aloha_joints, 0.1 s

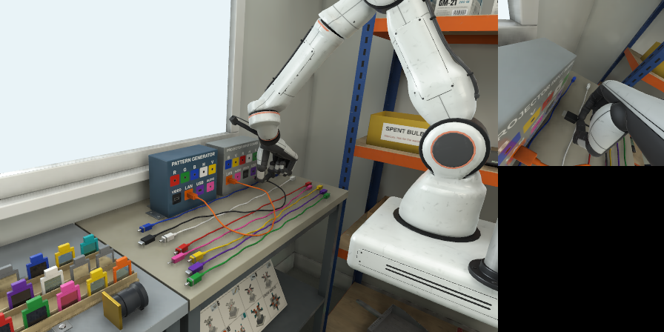R joints -4 24 119 -71 55 127, 581 -104 44, 17 0 -99, -1 -100 0, 0, tips 24 56 155, 26 76 157, 9 63 94, -14 59 84, -30 57 76. Torso joints 486. Base. Camera 6 783 427, 56 -77 -30, -79 -60 6
[-0.064, 0.421, 2.078, -1.243, 0.952, 2.214, 0.00, 0.024, 0.056, 0.155, 0.026, 0.076, 0.157, 0.009, 0.063, 0.094, -0.014, 0.059, 0.084, -0.030, 0.057, 0.076, 0.486, 0.000, 0.000, 0.000]

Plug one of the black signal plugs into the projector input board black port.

[-0.061, 0.448, 2.039, -1.237, 0.958, 2.197, 0.00, 0.024, 0.059, 0.154, 0.026, 0.073, 0.155, 0.009, 0.063, 0.094, -0.014, 0.060, 0.083, -0.030, 0.057, 0.076, 0.486, 0.000, 0.000, 0.000]
